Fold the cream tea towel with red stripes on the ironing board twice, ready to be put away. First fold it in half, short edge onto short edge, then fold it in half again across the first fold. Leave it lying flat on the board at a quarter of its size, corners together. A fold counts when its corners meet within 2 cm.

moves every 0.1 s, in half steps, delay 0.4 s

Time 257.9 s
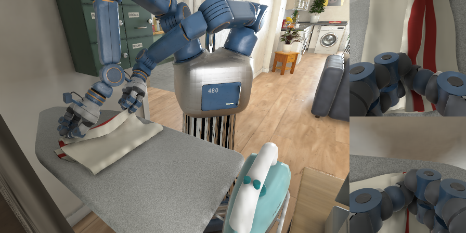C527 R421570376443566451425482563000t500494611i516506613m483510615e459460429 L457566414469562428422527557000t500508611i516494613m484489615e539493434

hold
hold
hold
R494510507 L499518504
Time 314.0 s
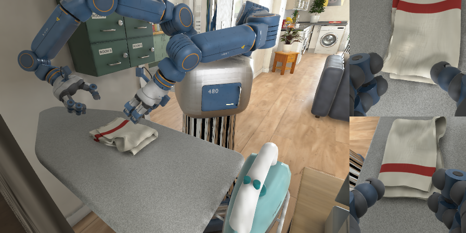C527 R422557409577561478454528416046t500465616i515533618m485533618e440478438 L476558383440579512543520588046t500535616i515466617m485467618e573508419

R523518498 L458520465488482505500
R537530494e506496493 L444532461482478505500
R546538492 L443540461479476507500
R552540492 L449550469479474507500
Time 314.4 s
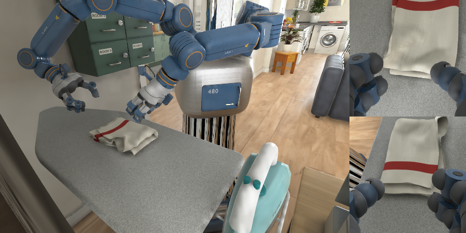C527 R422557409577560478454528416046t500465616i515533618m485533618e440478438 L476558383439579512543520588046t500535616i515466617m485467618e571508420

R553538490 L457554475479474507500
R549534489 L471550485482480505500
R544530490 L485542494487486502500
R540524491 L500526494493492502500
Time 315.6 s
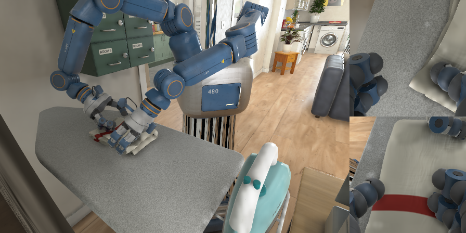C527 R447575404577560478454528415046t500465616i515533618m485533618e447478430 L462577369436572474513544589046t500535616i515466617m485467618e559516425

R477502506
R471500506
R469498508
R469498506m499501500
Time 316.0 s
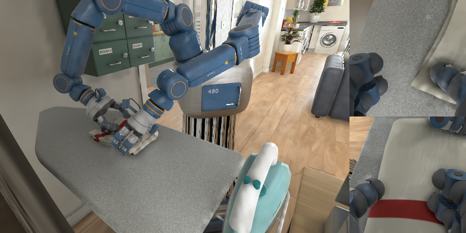C527 R448577404577560478454528415046t500465616i515533618m485533618e446480430 L464578368436572474513544589046t500535616i515466617m485467618e560517425

R469500506m499501499
R472500504
R472498504
R478494504
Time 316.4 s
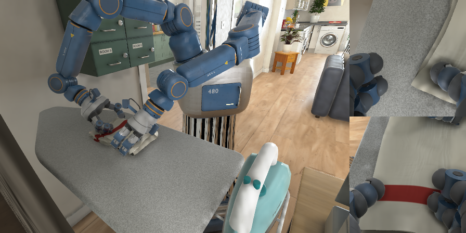C527 R442577405577560478454528415046t500465616i515533618m485533618e444483431 L464578368436572474513544589046t500535616i515466617m485467618e560517425

R486486504m499501500
R485468515
R482454528
R473448544m500500501
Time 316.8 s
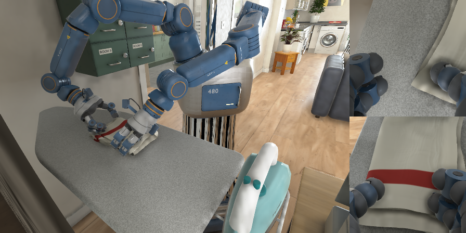C527 R435576406577560478454528416046t500465616i515533618m485533617e442485433 L464578368436572474513544589046t500535616i515466617m485467618e560517425

R471452552
R479470536
hold
hold
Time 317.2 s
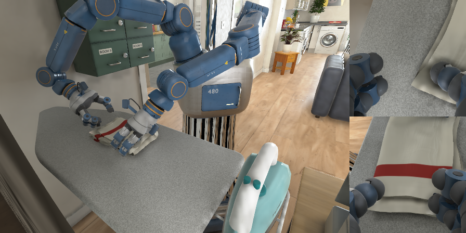C527 R431569410577560478454528415046t500465616i515533618m484534617e441479436 L464578368436572474513544589046t500535616i515466617m485467618e560517425

hold
hold
hold
L500486500t500501500
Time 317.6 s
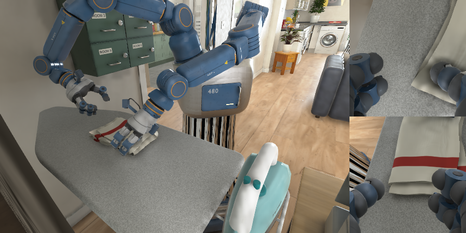C527 R428564416577560478454528416046t500465616i515533618m484534618e440477438 L464578368436572474513544589046t500535616i515466617m485467618e560517425

L503472503
L523466513498508499500
L546466528499516498500t500499500
L570464539501520498500t500499500
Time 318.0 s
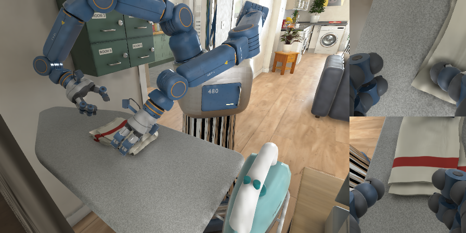C527 R428564416577560478454528416046t500465616i515533618m484534618e440477438 L464577368436572474513544589046t500535616i515466617m485467618e560516425

L580464548501522498500e609472475
L573472544501520498500
L560482538501516498500
L553484534501512498500
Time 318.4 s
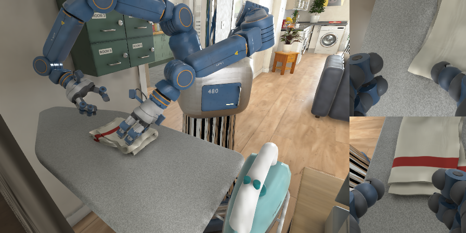C527 R428564416577560478454528415046t500465616i515533618m484534618e440477438 L472569374434573480522544587046t500535616i515466617m485467618e574508419

L551486531501512498500
L551486531500512500500
L551486531500510500500
L551488531501510498500e557490506
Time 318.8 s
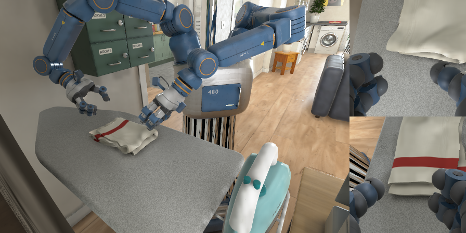C527 R428564416577560478454528416046t500465616i515533618m484534618e440477438 L486565382433574487533544584045t500535616i515466617m485467618e592504417

L553488532501510498500e558494508
L568486540501514498500e573494514
L574484546501514498500e577494522
L549490531500510500500e552498515
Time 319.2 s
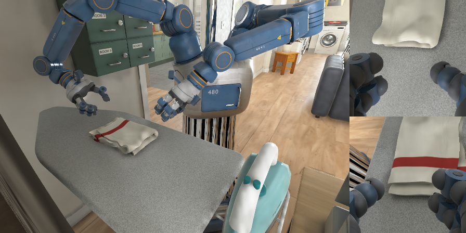C527 R428564416577560478454528415046t500465616i515533618m484534618e440477438 L498562389433574492539544581045t500535616i515466617m485467618e604501419

L518496511500504500500
hold
hold
hold
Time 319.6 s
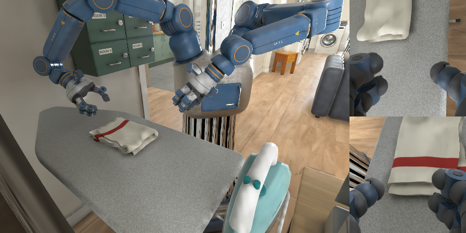C527 R428564416577560479454528415046t500465616i515533618m484534618e440477438 L511559397433574498546544577045t500535616i515466617m485467618e618499422

hold
R502500501496496501500
R502502499493492504500
R505502495490488507500
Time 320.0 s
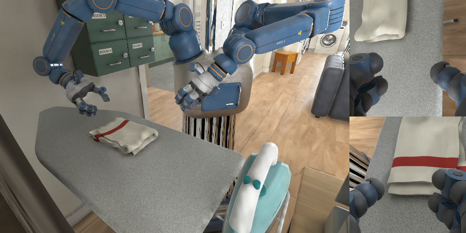C527 R428564416577560478454528415046t500465616i515533618m484534618e440477438 L511559397433574498547544577045t500535616i515466617m485467618e618499422

R508502494487484509500
R510504494483480510500
R510504493480476513500e513492489
R511504491477472516500e519490483
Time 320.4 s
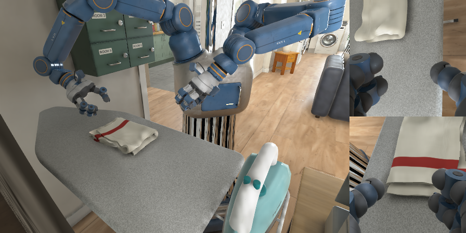C527 R429564415576561479458522412046t500465616i515533618m484534618e441476438 L511559397433575498547544577045t500535616i515466617m485467618e618499422

R513506489474468518500e519490483
R516504488470464517500e519488485
R515506490468458518500e521486483
R515506490467454520500e524484482
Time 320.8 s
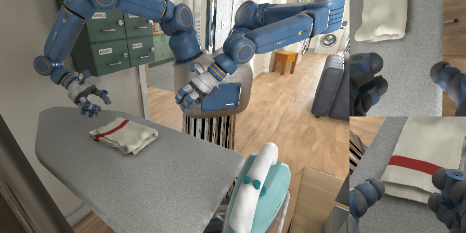C527 R431565413574566483474505404046t500465616i515533618m484534618e443474435 L511559397433575498547544577045t500535616i515466617m485467618e618499422

R518506488465450519500e528484481
R518504487463446521500e531484480
R518504487463442521500e532480482
R518502488461438520500e532480484
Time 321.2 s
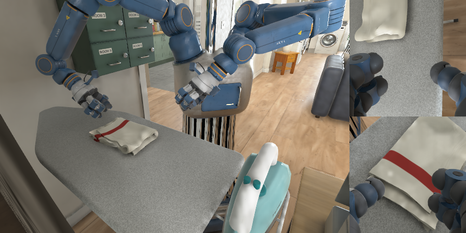C527 R434567411569572489505480402046t500465616i515533618m484534618e448471432 L511559397433575498547544577045t500535616i515466617m485467618e618499422

R519502491461434520500e534480483 L499500502
R518500488461432520500e536478483
R516500488462428518500e535480485
R517500490463426519500e535480487
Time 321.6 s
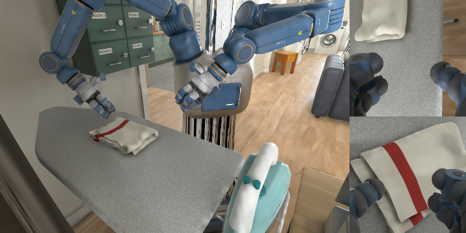C527 R438568408561579495549458423046t500465616i515533618m484534618e455468428 L511559397433574498547544577045t500535616i515466617m485467618e618499422

R517498490463424519500e539476488
R515494490464422517500e538476490
R513494489468420516500e538478492
R513494489470420517500e537478494
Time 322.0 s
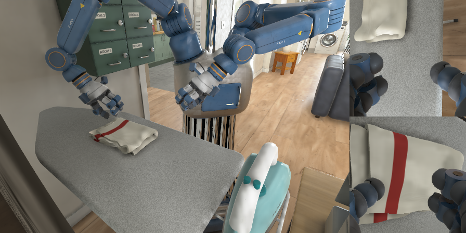C527 R442568406550587501584452473046t500465616i515533618m484534618e462463425 L511559397433575498547544577045t500535616i515466617m485467618e618499422

R513492489471420515500e539478494
R513490491473420513500e539480494
R513490491475420514500e536480498
R511490491478422512500e533480501
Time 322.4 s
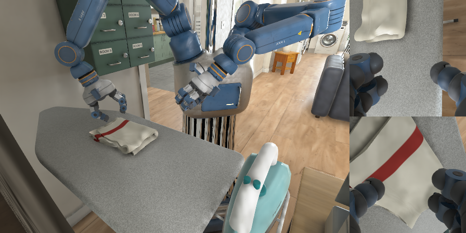C527 R445567403537593505586464537046t500465616i515533618m484534618e471458423 L511559397433575498547544577045t500535616i515466617m485467618e618499422

R510490493482426512500e533480501
R510488493484428512500e533480501
R510488493484430512500e530480504
R510490494487434511500e528484504
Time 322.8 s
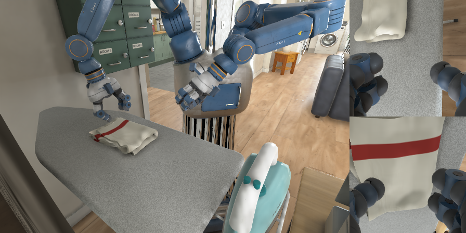C527 R448565401525597505550483585046t500465616i515533618m484534618e478454423 L511559397433574498547544577045t500535616i515466617m485467618e618499422

R508490494491438510500e526486503
R506488493491444510500e524486505
R505488495491448510500e521486506
R507490496493452509500e519488505
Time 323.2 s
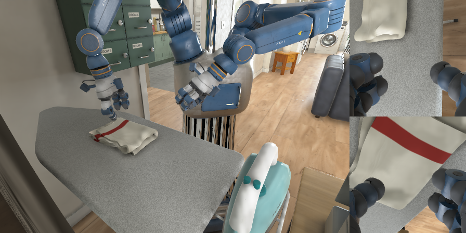C527 R450563400514599504502496600046t500465616i515533618m484534618e485450424 L511559397433574498547544577045t500535616i515466617m485467618e618499422

R507492496496458507500e515490504
R505492497498466508500e513492504
R503492497498472506500e513494504
R502494499497476503500e510496503
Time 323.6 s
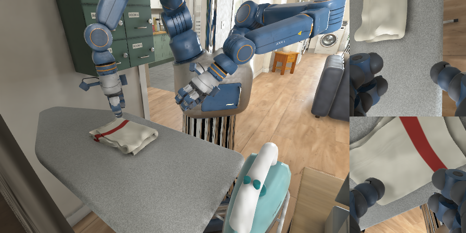C527 R452560398506600502462501593046t500465616i515533618m484534618e490447425 L511559397433574498547544577045t500535616i515466617m485467618e618499422

R502496499497482503500
R502498501499488502500
hold
hold
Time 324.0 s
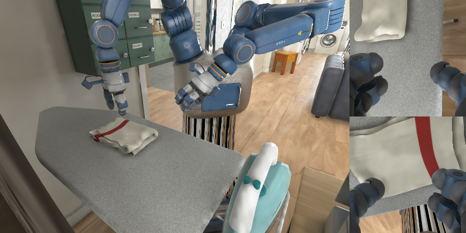C527 R453559397501600500442500581046t500465616i515533618m484534618e492445426 L511559397433574498547544577045t500535616i515466617m485467618e618499422

R500506500t500499500i500502500m501501500
R500516500t500493500i500508500m501507500
R500526500t500488500i500513500m500513500
R500532500t500483500i500517500m500517500
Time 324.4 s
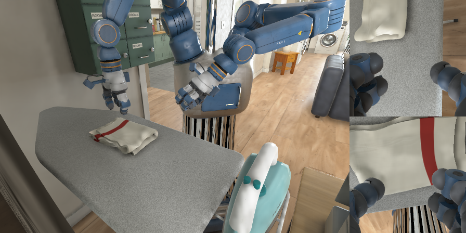C527 R453559397500600500438500578046t500465616i515533618m484534618e493445426 L511559397433574498547544577045t500535616i515466617m485467618e618499422

R499538502t500481500i500519500m500519500
R499540502t500482499i500518499m500518499
R500538500t500488499
R500538500
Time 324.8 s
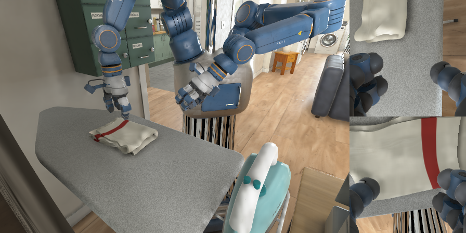C527 R453564397500600500438500578067t500455617i515544618m485544618e491448424 L511559397433574498547544577045t500535616i515466617m485467618e618499422

R500534500
R499530502
R499528502
R499526502
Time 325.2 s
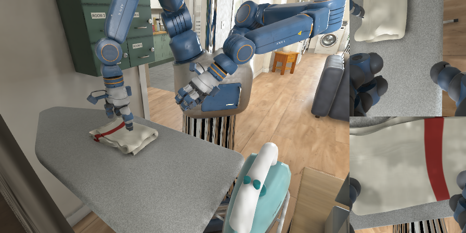C527 R453573397500600500438500578099t500438616i515560617m485560618e488454420 L511559397433574498547544577045t500535616i515466617m485467618e618499422

R500522500
R500518500
R500514500
R500512500
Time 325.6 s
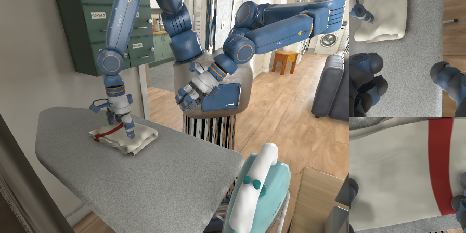C527 R453579397500600500438500578102t500437616i515561617m485561617e485458418 L511559397433574498547544577045t500535616i515466617m485467618e618499422

R500512500
hold
R499508502i500499501
Rm500499501
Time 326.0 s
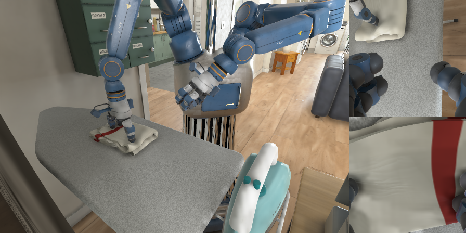C527 R453582397500600500438500578102t500437616i515562617m485562617e484460417 L511559397433574498547544577045t500535616i515466617m485467618e618499422

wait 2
R496508505498516499500
R495508511498532499500
R494508515500538500500
R494508515501540498500
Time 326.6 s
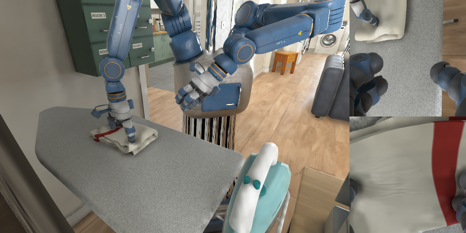C527 R453583397500600500438499578102t500437616i515562617m485562617e485461417 L511559398433574498547544577045t500535616i515466617m485467618e618499422

R496508515499542498500t500501501i497502500
R495508517499542498500i496502500m496500500
R495508517501542498500i496503500
R497508518501542498500t500502501m495500500
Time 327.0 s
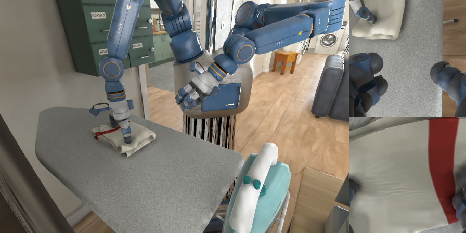C527 R452583399499600500458499591102t500436615i518560618m488561618e486461416 L511559397433574498547544577045t500535616i515466617m485467618e618499422

R499508518499542498500i496504499m495500500
R499508518499542498500t500503501i496504499m495500500
R499508518499542498500m495500500
R501508517500542500500t500503501i496504499m495500500
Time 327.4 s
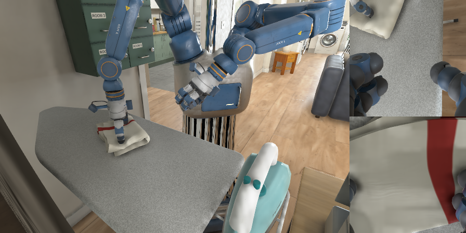C527 R450583401499600501486499599103t500435616i517560618m487561617e487461416 L511559397433574498547544577045t500535616i515466617m485467618e618499422

R502508515500542500500m495500500
R504508516498542499500i497504499
R504508516499542498500t500503500i497504499
R504508516499542498500
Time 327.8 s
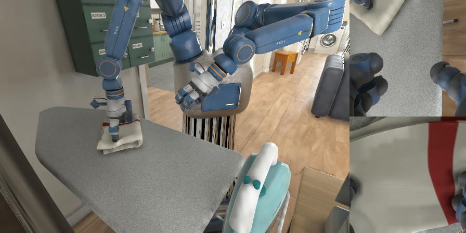C527 R450583404499600501514500599102t500436616i515560618m485561617e487462415 L511559397433574498547544577045t500535616i515466617m485467618e618499422

R506508516498542499500t500503500i498504499
R508508515500542500500
R510508515500542500500
R511508513498538499500i499504499
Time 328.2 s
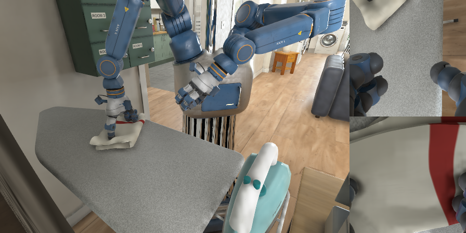C527 R450583406500600500541500591102t500437616i514561618m484562617e488462415 L511559397433574498547544577045t500535616i515466617m485467618e618499422

R508506509498526499500
hold
Rt500501501
Ri500503499
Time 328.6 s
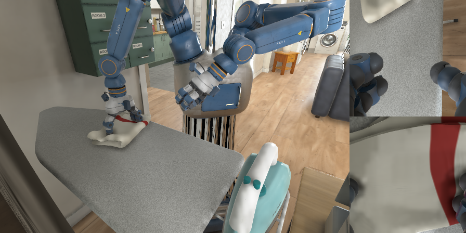C527 R451583409500600500565500576102t500438616i514562617m484562617e489462415 L511559397433574498547544577045t500535616i515466617m485467618e618499422

R503508503500506500500
R507508506500518500500
R510508509500532500500
R511508512500540500500m497499500
R513506512500540500500m497499501
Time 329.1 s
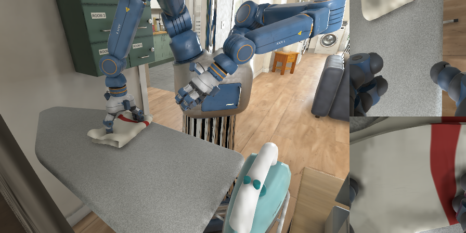C527 R451583409500600500568500574102t500438616i514562617m484562617e490462415 L511559397433574498547544577045t500535616i515466617m485467618e618499422

R513508512500540500500i500502500
R514508510500540500500m497499501
R516506511500540500500
R516508509500542500500m496499500
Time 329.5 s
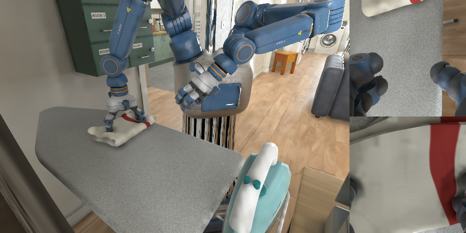C527 R452583411500600500582500558102t500437616i515562617m485562617e491461415 L511559397433574498547544577045t500535616i515466617m485467618e618499422

R516508509500542500500
R519508507499540502500i499503499
R519508505499540502500
R521508506500540500500i498503499
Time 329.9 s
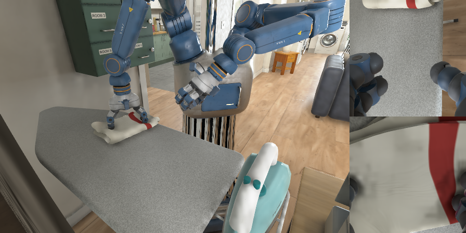C527 R454583413500600500594500533102t500437616i516561617m485561618e493461415 L511559398433574498547544577045t500535616i515466617m485467618e618499422

R521508506500540500500
R521508506500540500500m495501500
R523508507500540500500t500502500
R524508505499540502500
